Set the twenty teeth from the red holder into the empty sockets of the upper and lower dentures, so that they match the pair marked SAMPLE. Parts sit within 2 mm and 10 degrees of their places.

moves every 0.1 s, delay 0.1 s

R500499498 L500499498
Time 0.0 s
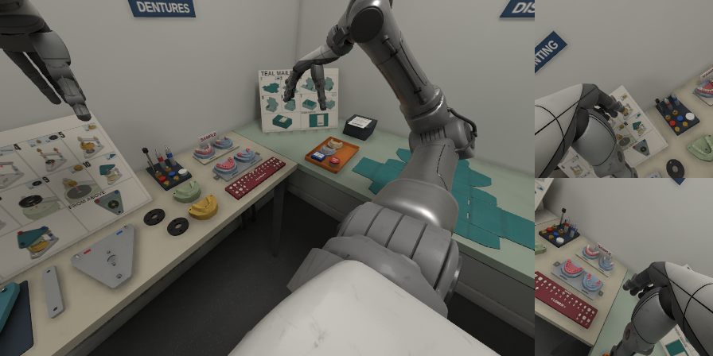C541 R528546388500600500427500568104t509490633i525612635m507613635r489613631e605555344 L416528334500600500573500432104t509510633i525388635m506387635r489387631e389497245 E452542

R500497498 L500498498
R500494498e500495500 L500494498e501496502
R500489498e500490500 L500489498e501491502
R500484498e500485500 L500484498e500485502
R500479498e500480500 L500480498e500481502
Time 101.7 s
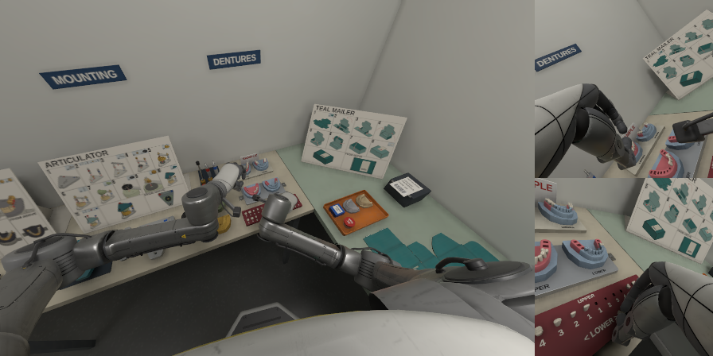C548 R516668355490599510561498579000t518541622i519561623m507547577r490544568e578639283 L477626360517585549473552419000t518461622i519437624m507453580r489457571e381604281 E488548

Rr500501498
Rm500500498
hold
hold
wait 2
R500498499
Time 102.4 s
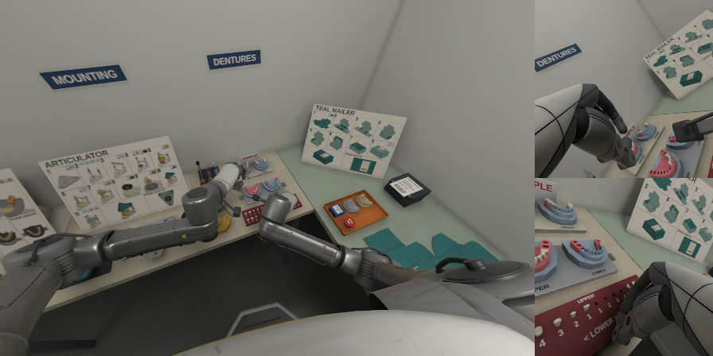C548 R516668355490599510561498579000t518541622i519560623m507547575r490545566e578639283 L477626360517585549473552419000t518461622i519437624m507453580r489457571e381604281 E488548

R500497499
R500496500
R501495500
R501496499t500503499
hold
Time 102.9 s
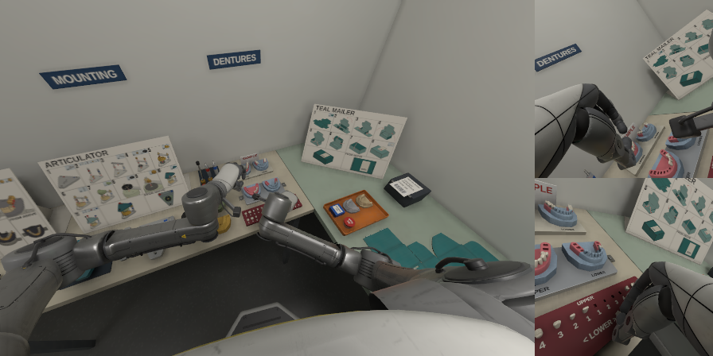C548 R516667355490599510561498579000t518542622i519560623m507547575r490545566e578639284 L477626360517585549473552419000t518461622i519437624m507453580r489457571e381604281 E488548

hold
R500501499
R500503499
R500503499
R500503499
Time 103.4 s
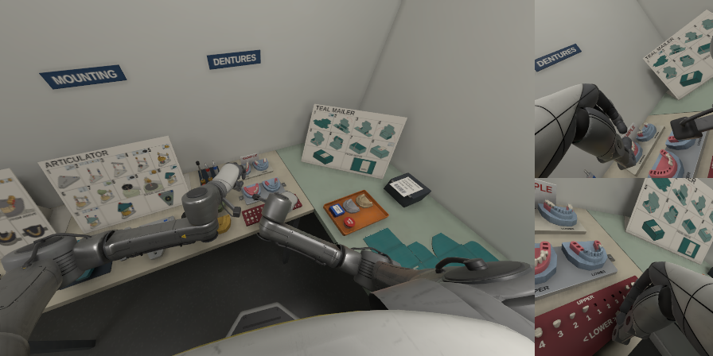C548 R516668355490599510561498579000t518542622i519560623m507547575r490545566e578639283 L477626360517585549473552419000t518461622i519437624m507453580r489457571e381604281 E488548

hold
R500503499
hold
hold
hold
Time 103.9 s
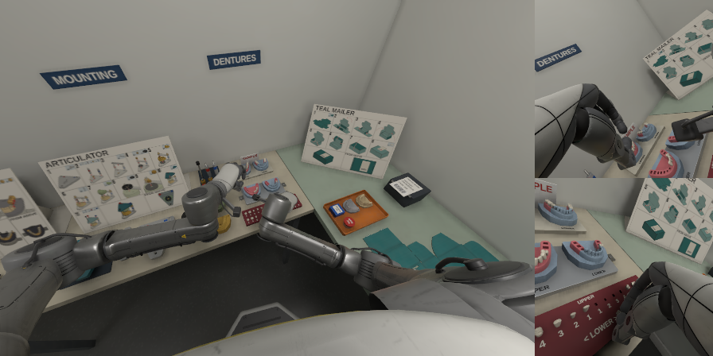C548 R516668355490599510561498579000t518542622i519560623m507547575r490545566e577639283 L477626360517585549473552419000t518461622i519437624m507453580r489457571e381604281 E488548

R500501499
R500499499500501500500
R500498499
R500497499e501498504
R501497499
R501496499
hold
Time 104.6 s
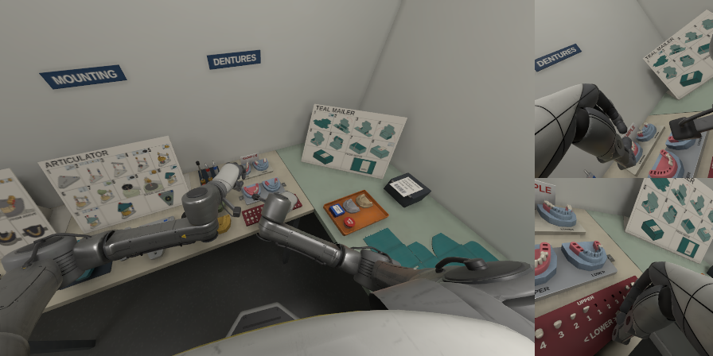C548 R516667355490599510562498579000t518542622i519560623m507547575r490545566e578639284 L477626360517585549473552419000t518461622i519437624m507453580r489457571e381604281 E488548

hold
hold
R500499500500497500500
R501499500500494500500
R501499499500490500500
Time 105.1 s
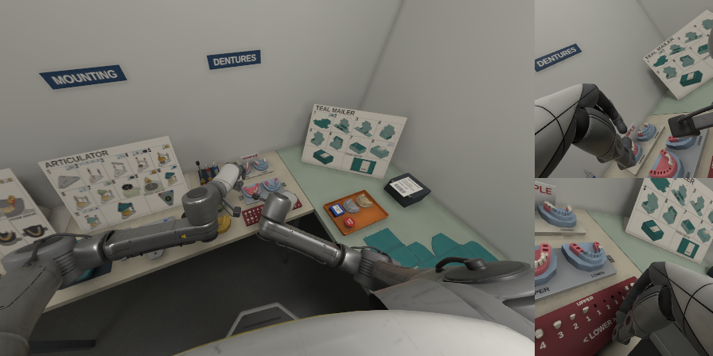C548 R516667355490599509559498580000t518542622i519560623m507547575r490545566e579639284 L477626360517585549473552419000t518461622i519437624m507453580r489457571e381604281 E488548

R501499499500486500500
R501499500500483500500
R501499500500482501500e525489506
R501499500500482501500
R501498500501482501500
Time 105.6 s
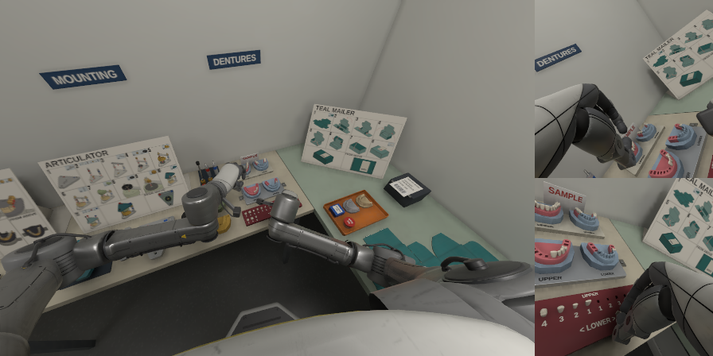C548 R516666355488599506535498594000t518542622i519560623m507547575r490545566e590634286 L477626360517585549472552419000t518461622i519437624m507453580r489457571e381604281 E488548

R501498500501482501500
R501499500500482501500
R501499500500482500500e522484509
R501499500500482500500
R501498500500482501500
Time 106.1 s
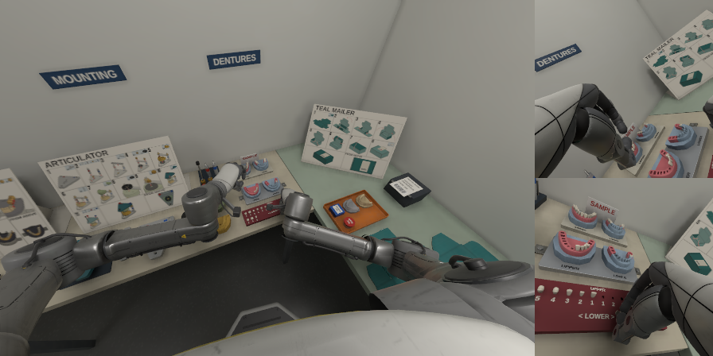C548 R516666355487599502503498600000t519544622i519559623m507547574r490545566e602627289 L477626360517585549472552419000t518461622i519437624m507453580r489457571e380604281 E488548

R500498501500483501500
R500498501500483501500
R500499500500489501500
hold
hold
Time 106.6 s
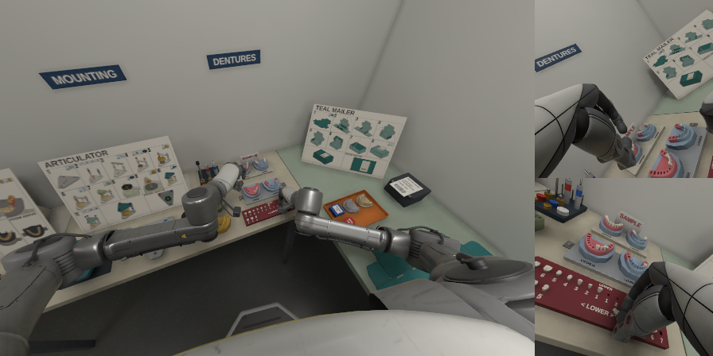C548 R516666355486599499477498597000t519544622i519559623m507547574r490545566e609621291 L477626360517586549472552419000t518461622i519437624m507453580r489457571e380604281 E488548

R500497499500500500500
R500496499500501500500t499500500i500499500m500500501
R499496499500508500500t499496500i499503500m500500502r500499502
R497498499500515500500t499493501i499506501m500500505r500499504
R495499499500522500500t499493501m500501505r500499505
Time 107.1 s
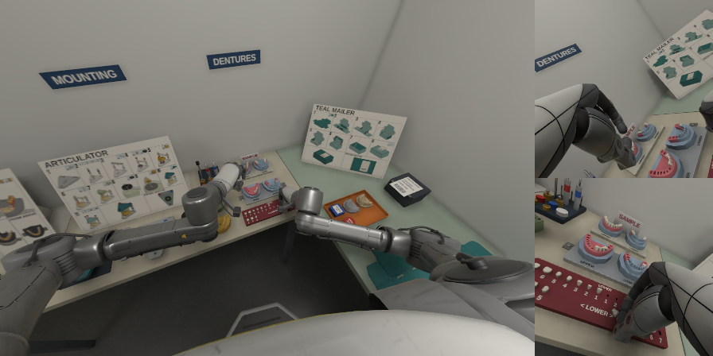C548 R516665355486599499485498599000t518542622i519561623m507546576r490544568e605624290 L477626360517586549472552419000t518461622i519437624m507453580r489457571e380604281 E488548

R495499500500527499500t499495500m500500502
R495500499500525499500m500500501e465521496
R496500499500520499500i500501500e472514499
R498499499500512499500
hold
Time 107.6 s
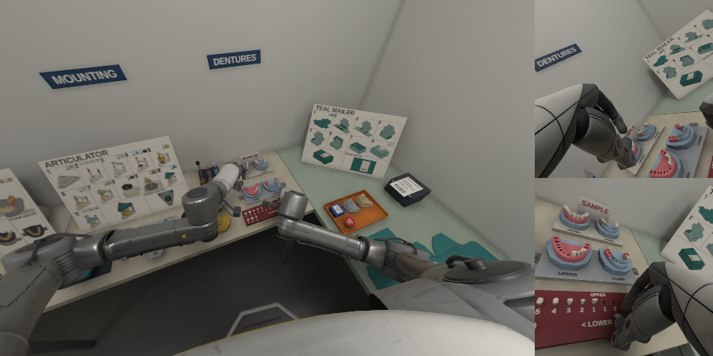C548 R514665356486599505524499597004t517536622i519565624m507547580r490543572e592633288 L477626360517585549473552419000t518461622i519437624m507453580r489457571e381604281 E488548

hold
hold
R500503500
R500507500
R500508499
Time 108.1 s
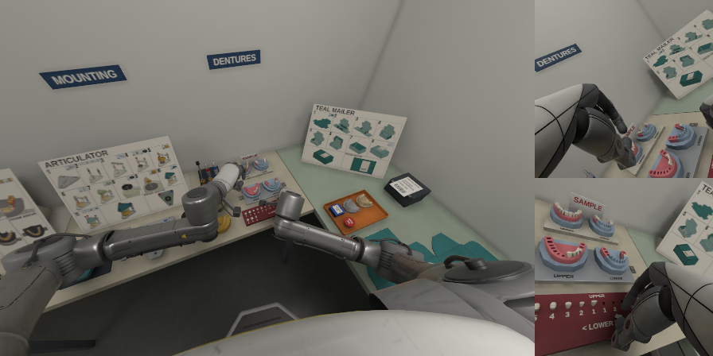C548 R514667356487599505525499597004t517536622i519566624m507547580r490543572e591633288 L477626360517586549472552419000t518461622i519437624m507453580r489457571e381604281 E488548

R500506499
R500503499
R500502499
Rt500501500i500498500
Rt501505500i501495500
hold
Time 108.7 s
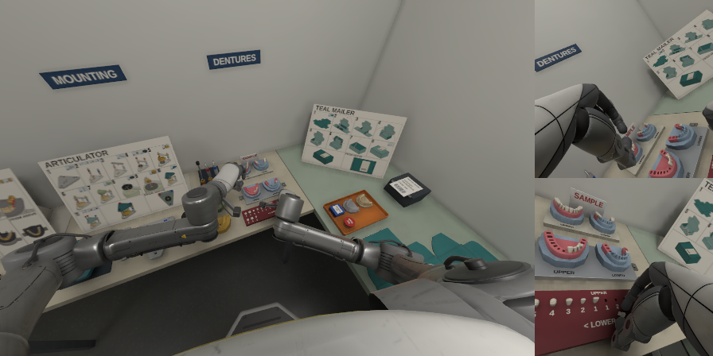C548 R514668356487599505525498597003t517536622i519564623m507547580r490543572e591633287 L477626360517585549472552419000t518461622i519437624m507453580r489457571e380604281 E488548

Rt501504500i500496500
Rt500499500
Rt500502499i500498499m500500499r500500499
Rm500500497r500500497
hold
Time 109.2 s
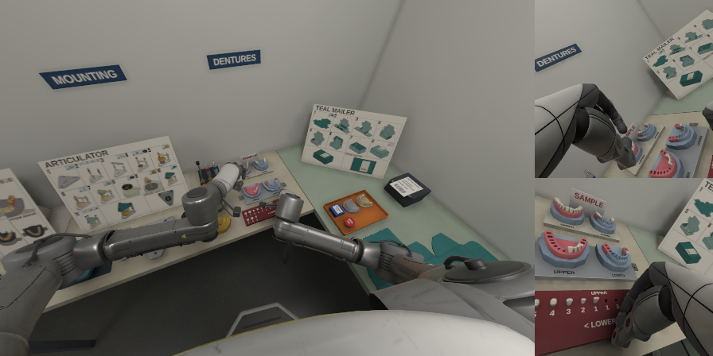C548 R514669356487599505525498597000t518539622i519560623m507547578r490543570e591633287 L477626360517586549472552419000t518461622i519437624m507453580r489457571e381604281 E488548

Ri500499500m500500497r500500497
Rr500501498
Rt500502500m500500498r500501498
hold
hold
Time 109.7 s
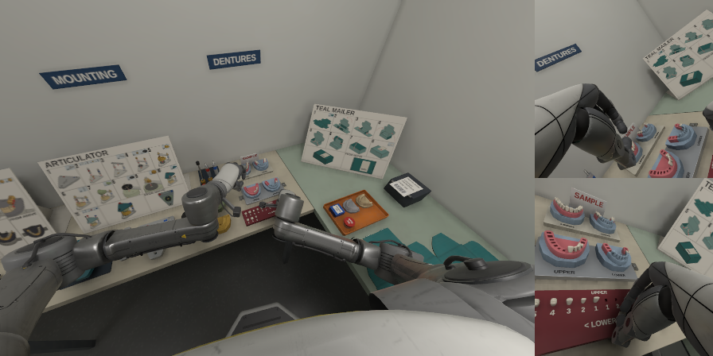C548 R514669356487599505525498597000t518540622i519561623m507547575r490544567e591633287 L477626360517585549472552419000t518461622i519437624m507453580r489457571e381604281 E488548

R500500499
R500499499
R500498499
R500497499
R500496499
R501495499t500502499i500498499
